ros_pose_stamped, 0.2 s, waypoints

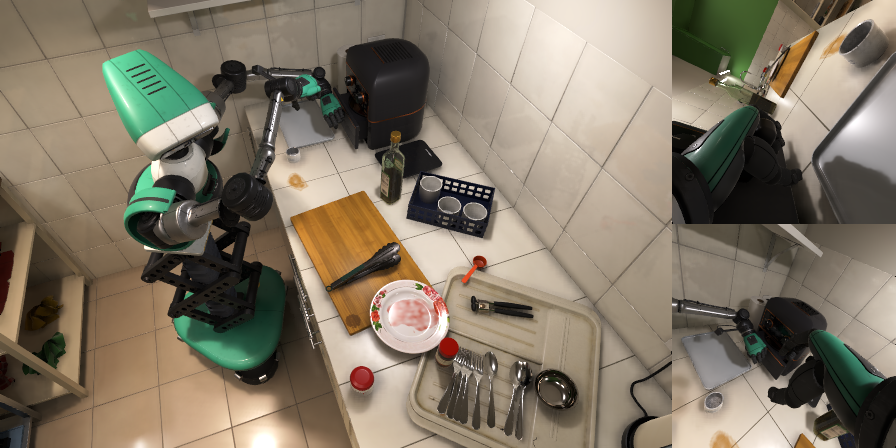R 407 237 342, -5 38 -92, 59 75 28, 54, tips 15 12 124, 24 81 125, 6 82 126, -10 40 66, -22 39 59. L 493 445 58, 38 -25 -89, -10 95 -31, 13, tips 15 -4 124, 20 -32 76, 6 -32 77, -7 -26 80, -19 -33 98. Base. Camera 572 -916 1123, -5 63 -77, 100 3 -4
right_pose: {position: {x: 0.4073, y: 0.2374, z: 0.3421}, orientation: {x: -0.302, y: -0.933, z: -0.178, w: 0.084}}
right_gripper: {position: 0.0541}
right_thumb: {thumb_x: 0.0151, thumb_y: 0.0124, thumb_z: 0.1245}
right_index: {index_x: 0.0235, index_y: 0.0813, index_z: 0.1253}
right_middle: {middle_x: 0.0059, middle_y: 0.0817, middle_z: 0.1255}
right_ring: {ring_x: -0.0098, ring_y: 0.0401, ring_z: 0.0658}
right_little: {little_x: -0.0216, little_y: 0.0395, little_z: 0.0593}
left_pose: {position: {x: 0.4929, y: 0.4451, z: 0.0578}, orientation: {x: -0.077, y: 0.969, z: -0.143, w: 0.186}}
left_gripper: {position: 0.0130}
left_thumb: {thumb_x: 0.0150, thumb_y: -0.0039, thumb_z: 0.1243}
left_index: {index_x: 0.0197, index_y: -0.0319, index_z: 0.0756}
left_middle: {middle_x: 0.0062, middle_y: -0.0319, middle_z: 0.0773}
left_ring: {ring_x: -0.0071, ring_y: -0.0261, ring_z: 0.0803}
left_little: {little_x: -0.0191, little_y: -0.0333, little_z: 0.0980}
base: {forward: 0.0000, left: 0.0000, turn_left: 0.000}

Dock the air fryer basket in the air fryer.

right_pose: {position: {x: 0.4055, y: 0.2359, z: 0.3430}, orientation: {x: -0.301, y: -0.933, z: -0.179, w: 0.084}}
right_gripper: {position: 0.0539}
right_thumb: {thumb_x: 0.0152, thumb_y: 0.0121, thumb_z: 0.1245}
right_index: {index_x: 0.0235, index_y: 0.0814, index_z: 0.1253}
right_middle: {middle_x: 0.0058, middle_y: 0.0817, middle_z: 0.1255}
right_ring: {ring_x: -0.0099, ring_y: 0.0400, ring_z: 0.0655}
right_little: {little_x: -0.0213, little_y: 0.0394, little_z: 0.0587}
left_pose: {position: {x: 0.5161, y: 0.4542, z: 0.0613}, orientation: {x: -0.072, y: 0.967, z: -0.127, w: 0.208}}
left_gripper: {position: 0.0134}
left_thumb: {thumb_x: 0.0148, thumb_y: -0.0045, thumb_z: 0.1249}
left_index: {index_x: 0.0197, index_y: -0.0318, index_z: 0.0760}
left_middle: {middle_x: 0.0056, middle_y: -0.0324, middle_z: 0.0717}
left_ring: {ring_x: -0.0081, ring_y: -0.0261, ring_z: 0.0716}
left_little: {little_x: -0.0165, little_y: -0.0311, little_z: 0.0960}
base: {forward: 0.0000, left: 0.0001, turn_left: 0.000}
